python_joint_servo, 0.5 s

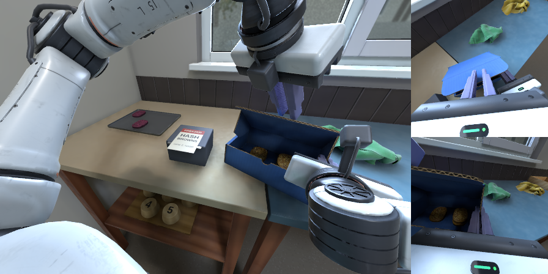R joints 107 17 -101 125 -145 102 110, 526 -44 111, 94 -7 -35, -7 -100 0, 3. L joints 128 36 -85 111 -88 81 60, 479 64 235, 64 -23 -74, -34 -94 0, 16. Torso joints 279. Base. Head 34 33. Camera 143 50 351, 69 48 -54, 57 -82 0
right.servo_j([1.861, 0.299, -1.760, 2.176, -2.535, 1.787, 1.913])
right.gripper.move(0.003)
left.servo_j([2.232, 0.630, -1.484, 1.943, -1.528, 1.412, 1.044])
left.gripper.move(0.016)
torso.move(0.279)
base.move(0.000, 0.000, 0.000)
head.move(0.601, 0.570)

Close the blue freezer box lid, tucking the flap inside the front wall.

right.servo_j([1.861, 0.301, -1.750, 2.169, -2.520, 1.785, 1.907])
right.gripper.move(0.000)
left.servo_j([2.144, 0.678, -1.539, 2.137, -1.655, 1.352, 1.187])
